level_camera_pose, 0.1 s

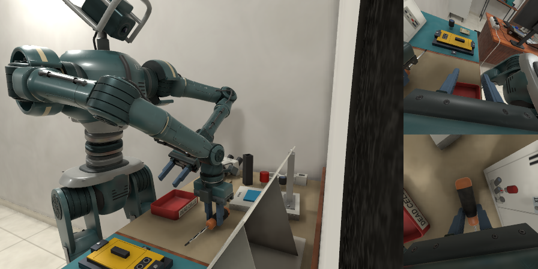R 32 383 670, 5 100 7, 79 1 -62, 27. L -114 290 756, -55 52 -65, -81 -16 56, 53. Base. Camera 418, 0 18 98, 100 2 0
R508596417505600507579501438027 L472572439445552435419484556053 B500500500

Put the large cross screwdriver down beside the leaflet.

R508599417505600507579501438000
